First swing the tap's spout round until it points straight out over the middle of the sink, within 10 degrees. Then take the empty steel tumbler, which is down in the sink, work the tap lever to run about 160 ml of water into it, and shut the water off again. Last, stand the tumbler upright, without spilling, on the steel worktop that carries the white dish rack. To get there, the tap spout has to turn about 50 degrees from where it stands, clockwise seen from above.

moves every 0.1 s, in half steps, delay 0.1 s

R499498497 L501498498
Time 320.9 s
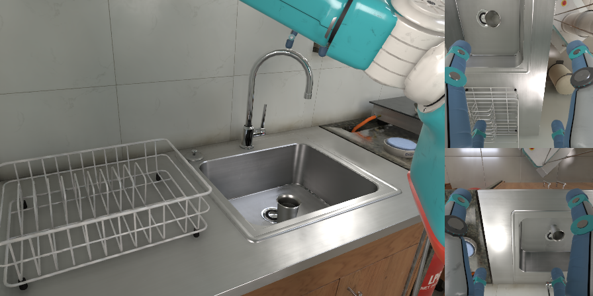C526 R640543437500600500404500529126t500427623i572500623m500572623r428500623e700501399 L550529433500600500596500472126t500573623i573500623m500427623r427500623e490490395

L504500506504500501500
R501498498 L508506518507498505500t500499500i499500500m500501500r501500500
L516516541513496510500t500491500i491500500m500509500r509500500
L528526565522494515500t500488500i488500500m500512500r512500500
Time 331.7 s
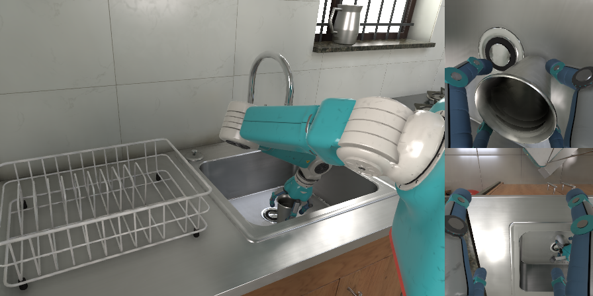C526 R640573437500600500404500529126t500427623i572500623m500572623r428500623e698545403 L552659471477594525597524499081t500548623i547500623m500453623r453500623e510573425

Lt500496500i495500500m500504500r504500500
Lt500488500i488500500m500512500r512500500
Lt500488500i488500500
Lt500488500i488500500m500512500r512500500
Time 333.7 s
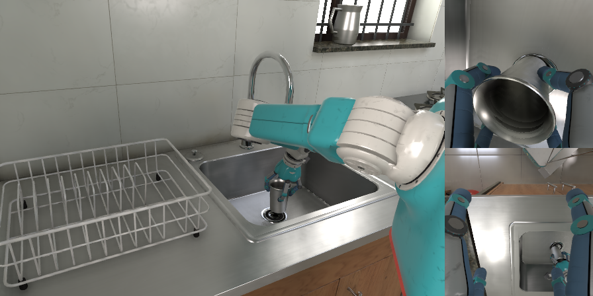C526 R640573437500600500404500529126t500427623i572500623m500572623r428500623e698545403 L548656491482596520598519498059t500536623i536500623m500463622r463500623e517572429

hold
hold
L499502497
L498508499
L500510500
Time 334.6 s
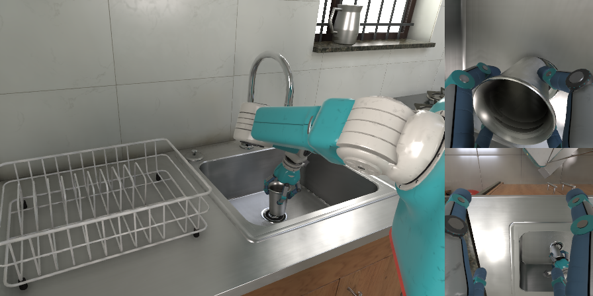C526 R640573437500600500404500530126t500427623i572500623m500572623r428500623e698545403 L548659491482596520598519498059t500536623i536500623m500463622r463500623e518574429

Lt500501500i501500500m500499500r499500500
Lt500502500i502500500m500498500r498500500
Lt500503500i503500500m500497500r497500500
Lt500504500i504500500m500496500r496500500
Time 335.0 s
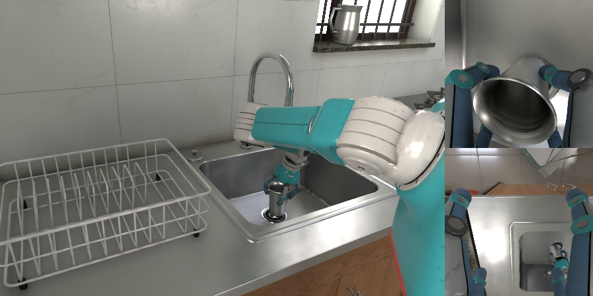C526 R640573437500600500404500529126t500427623i572500623m500572623r428500623e698545403 L548659491482596520598519498063t500538623i538500623m500461623r461500623e518574429

Lt500512500i512500500m500488500r489500500
Lt500512500i513500500m500488500r489500500
Lr491500500
Lt500504500m500495500
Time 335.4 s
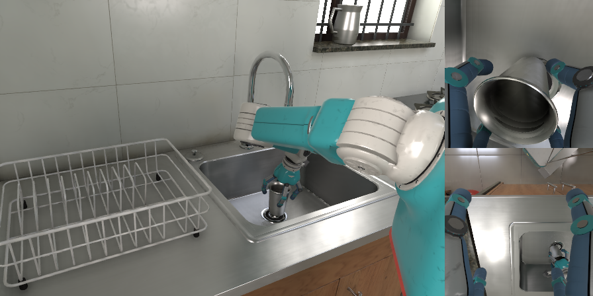C526 R640573437500600500404500529126t500427623i572500623m500572623r428500623e698545403 L548659491482596520598519498087t500551623i549500623m500450623r451500623e518574429

Li502500500
hold
L501496498t500501500i502500500m500499500r498500500
L501488496
L502478494i501500500
L505466493
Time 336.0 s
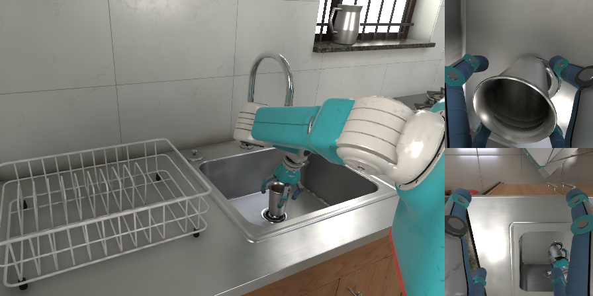C526 R640573437500600500404500529126t500427623i572500623m500572623r428500623e698545403 L548658491482596520598519498090t500552623i552500623m500448623r448500623e518574429

L506454491502502501500t500495500i495500500m500505500r504500500
L512444492507514503500t500487500i487500500m500513500r512500500
L516436493513526505500
L519438501515528510500i488500500m500512500r512500500
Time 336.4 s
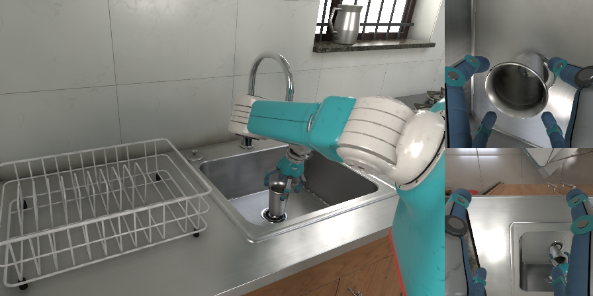C526 R640573437500600500404500529126t500427623i572500623m500572623r428500623e698545403 L550647490482595525598520492077t500545623i546500623m500455623r453500623e513566428

L522442509519524516500t500492500i488500500m500512500r512500500
L524442516524520520500t500489500i488500500m500512500r512500500e508470512
L521440523527516524500t500498500i498500500m500502500r503500500e514474514
L511434537531510525500t500493499i491500498m500509498r510500498
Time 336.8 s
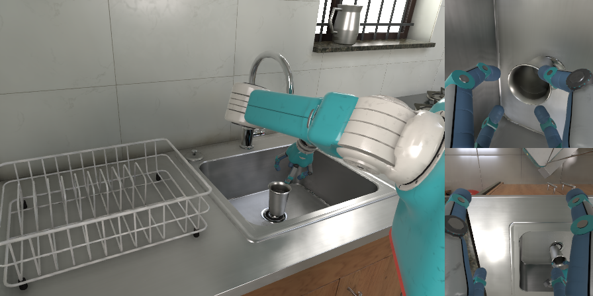C526 R640573437500600500404500529126t500427623i572500623m500572623r428500623e698545403 L555636492477589541592533480056t500536623i534500623m500466623r465500623e513561430

L502430553533504524500t500496500i497500500m500503500r504500500
L491430565534496522500t500494499i492500498m500508498r508500498
L483428575535488521500t500498501i499500501m500500501r501500501
L478424582539480522500t500497499i495500499m500505499r505500499
